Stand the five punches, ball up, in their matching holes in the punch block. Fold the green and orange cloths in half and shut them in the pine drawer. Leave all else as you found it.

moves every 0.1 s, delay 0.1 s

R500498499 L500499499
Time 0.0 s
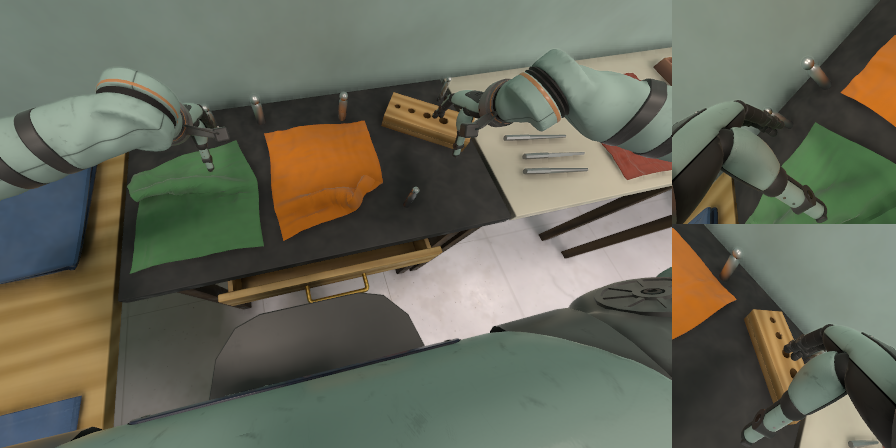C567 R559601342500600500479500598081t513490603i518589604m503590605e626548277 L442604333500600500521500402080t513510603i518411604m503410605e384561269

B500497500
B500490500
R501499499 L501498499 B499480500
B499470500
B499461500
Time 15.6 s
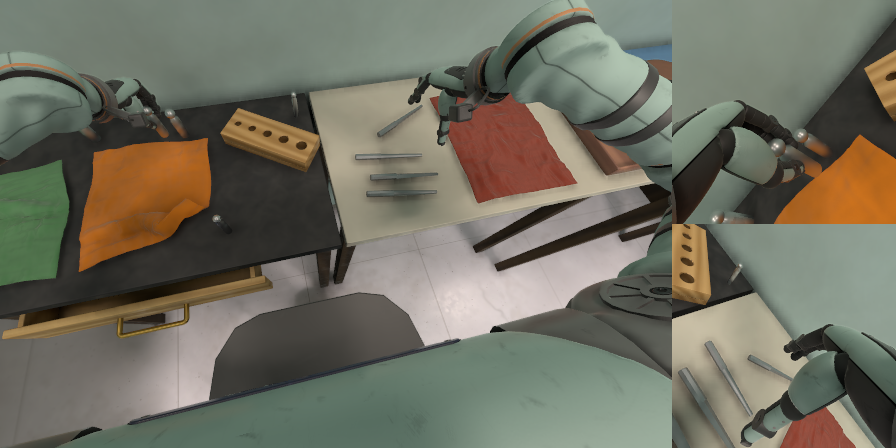C567 R543587337500600500463500593081t513490603i518589604m503590605e618562286 L416603348498599513507513401010t513472604i520449605m505450605e376558257

L550498505500510500500
L550498505500510500500
L550498506500510499500
L550498506500510499500
L547498506500510500500e526502525
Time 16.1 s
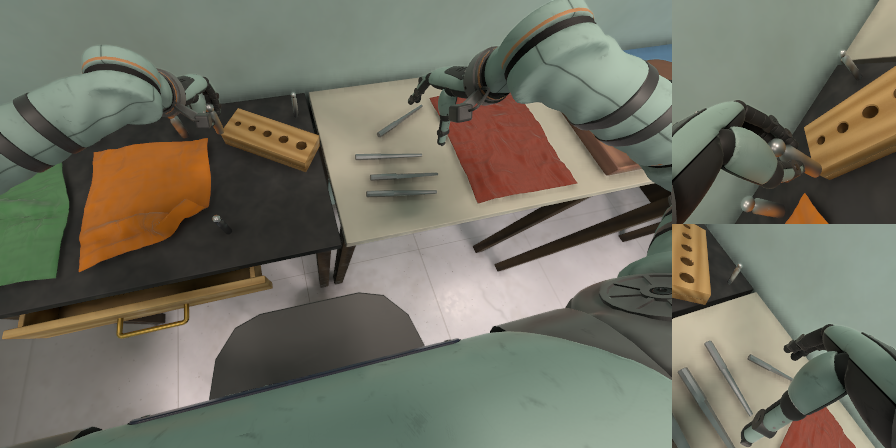C567 R543587337500600500463500593081t513490603i518589604m503590605e618562286 L444603351501599513488513402010t513472604i520449605m505450605e387564270

L543498506500509500500
L532501504500506499500
L519505502500504499500
L508503500
hold
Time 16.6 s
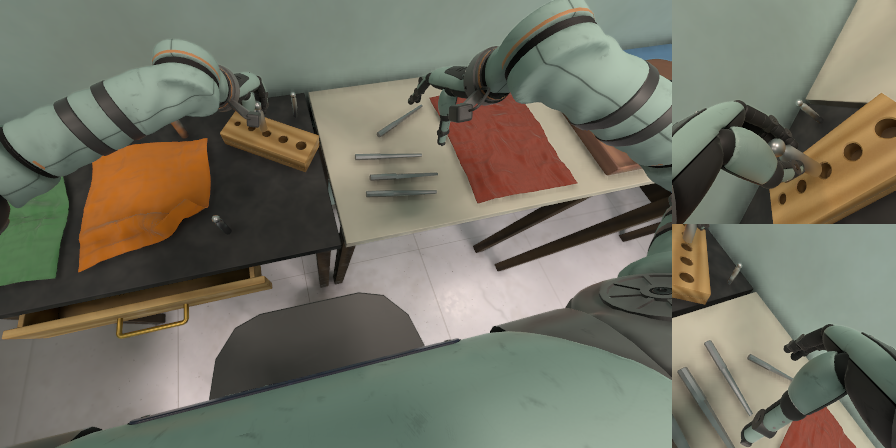C567 R543587337500600500463500593081t513490603i518589604m503590605e618562286 L464604354503599512474512404010t513472604i520449605m505450605e398565280

hold
hold
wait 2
L499498499
L498498499
hold
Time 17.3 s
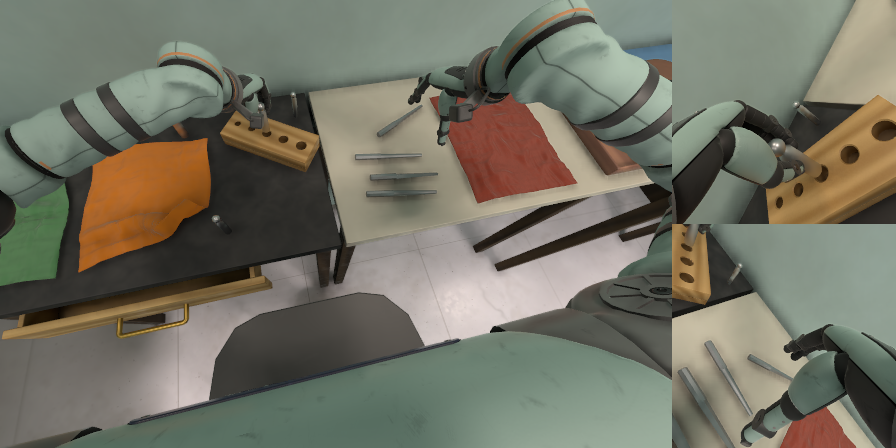C567 R543587337500600500463500593081t513490603i518589604m503590605e618562286 L465605354504599512474512404010t513472604i520449605m505450605e399566280

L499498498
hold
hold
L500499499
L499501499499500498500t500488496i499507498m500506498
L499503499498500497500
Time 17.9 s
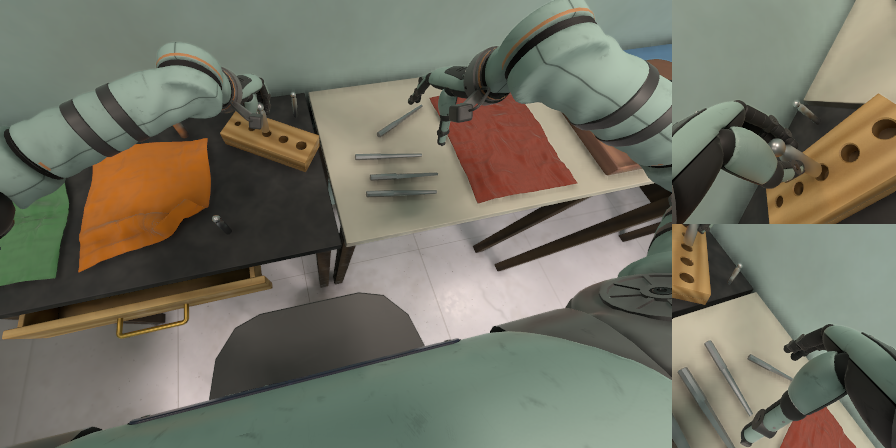C567 R543587337500600500463500593081t513490603i518589604m503590605e618562286 L465605354504599512474512404010t513472604i520449605m505450605e398566280

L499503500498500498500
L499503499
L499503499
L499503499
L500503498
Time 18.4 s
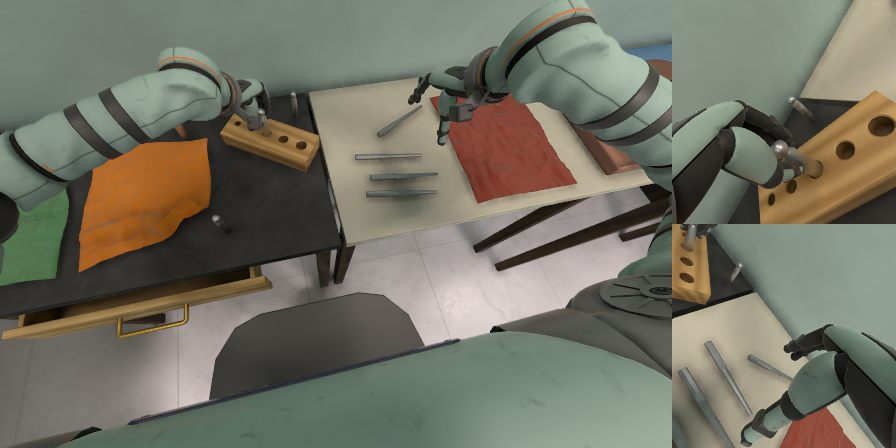C567 R543587337500600500463500593081t513490603i518589604m503590605e618562286 L464608354507599509474511404007t512470604i520450605m505451605e398567279

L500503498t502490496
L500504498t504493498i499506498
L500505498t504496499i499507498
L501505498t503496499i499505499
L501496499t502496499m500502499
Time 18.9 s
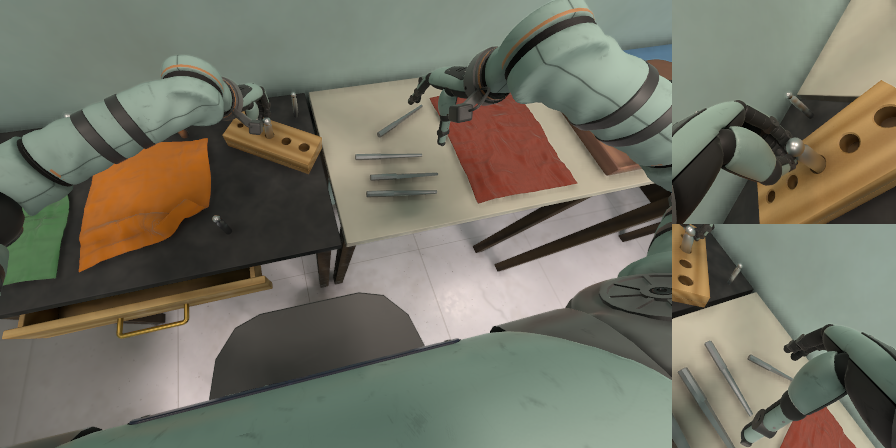C567 R543587337500600500463500593081t513490603i518589604m503590605e618562286 L464611354507599509474511404000t512463601i519454604m505455603e399569279

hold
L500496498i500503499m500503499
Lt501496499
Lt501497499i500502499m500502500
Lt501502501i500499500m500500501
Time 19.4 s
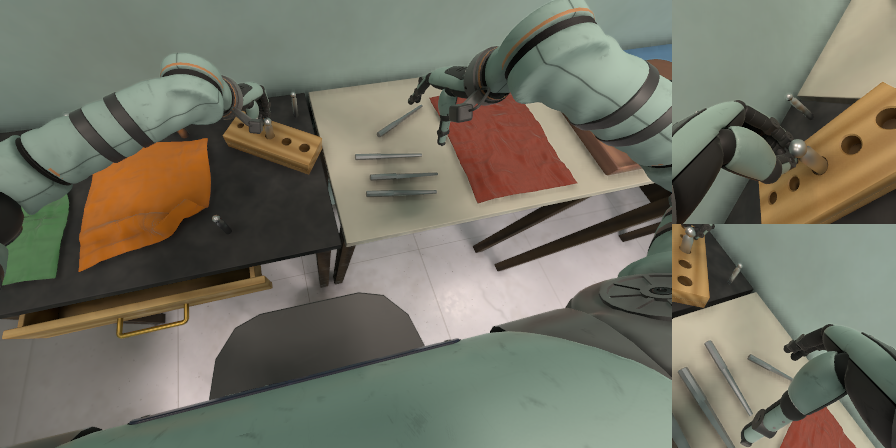C567 R543587337500600500463500593081t513490603i518589604m503590605e618562286 L464610354506599509474511404000t513462602i519455604m505455603e399568279

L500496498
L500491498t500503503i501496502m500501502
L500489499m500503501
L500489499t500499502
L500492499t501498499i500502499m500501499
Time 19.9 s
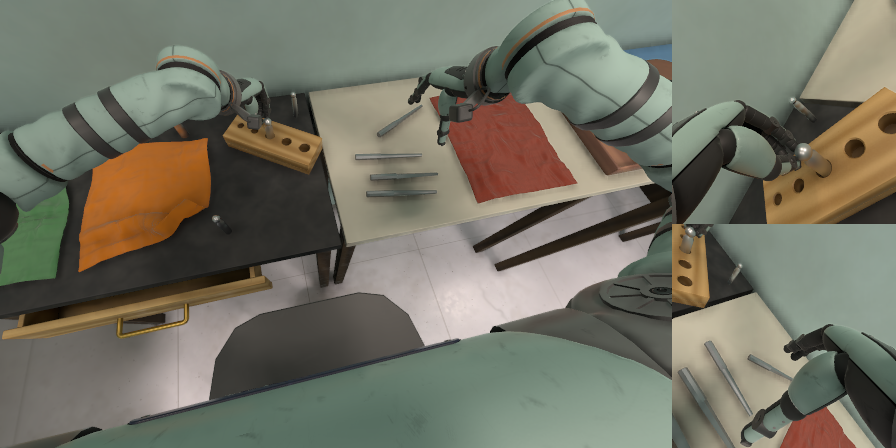C567 R543587337500600500463500593081t513490603i518589604m503590605e618562286 L465607354507599509474511404000t512466605i520450606m505456605e398567279

L500495499t501492497i499507498m500504498
Lt502487495i498509498m500507497
Lt502487495i499507498m500507497
Lt501493497i499503499m499505498
Lt500496498i500502499m499503498
Lt500503500i500497500m500497500
Lt499513501i501489500m501487500
